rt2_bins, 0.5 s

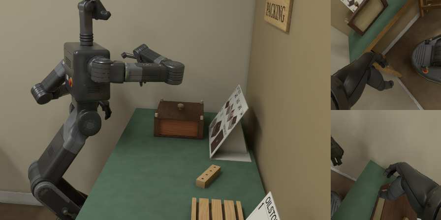R 334 136 238, 1 2 -100, 53 85 2, 50, tips 15 14 125, 24 79 125, 6 79 126, -9 40 66, -21 39 60. L 145 338 -17, 0 0 -100, -71 71 0, 51, tips 15 -14 125, 24 -79 126, 6 -80 126, -10 -41 66, -22 -39 59. Base. Camera -396 -1778 766, 40 86 -32, 91 -41 3

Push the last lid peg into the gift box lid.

1 128 128 128 128 128 128 121 128 128 128 128 128 128 128 128 128 128 128 128 128 128 128 128 128 128 128 128 128 120 128 128 128 128 128 128 128 128 128 128 128 128 128 128 128 128 128 128
